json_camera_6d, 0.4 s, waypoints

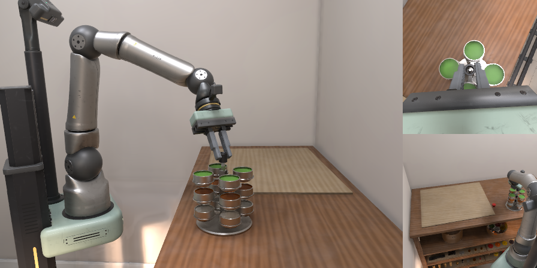R 55 52 841, 26 90 -36, -91 11 -40, 19. Base. Camera 406, -3 -98 -19
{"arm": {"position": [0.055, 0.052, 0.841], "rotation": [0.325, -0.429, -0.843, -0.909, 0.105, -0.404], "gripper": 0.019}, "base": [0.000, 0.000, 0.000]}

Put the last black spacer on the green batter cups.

{"arm": {"position": [0.056, 0.072, 0.845], "rotation": [0.325, -0.428, -0.843, -0.909, 0.106, -0.404], "gripper": 0.033}, "base": [0.000, 0.000, 0.000]}
